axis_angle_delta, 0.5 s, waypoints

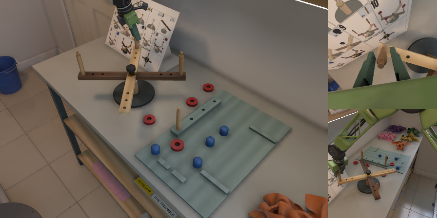R 915 269 162, 26 1 -97, 4 -100 0, 36. Base. Camera 562 -791 773, 30 66 -69, 90 -43 -2

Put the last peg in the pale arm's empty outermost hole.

position: 0.0 -0.7 6.1; rotation: 0.41 0.91 -0.03 0.5
base: 0.0 0.0 0.0
